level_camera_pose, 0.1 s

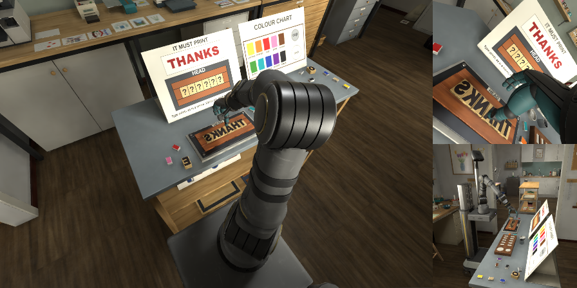R 20 553 538, 2 100 1, -52 0 86, 58, tips 13 4 105, 18 74 105, 3 75 105. Base. Camera 666, 0 80 60, 100 0 0
R505638384502600501448500586058t500500500i500500500m500500500 B500500500

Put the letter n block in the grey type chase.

R505637384502600501449500586058
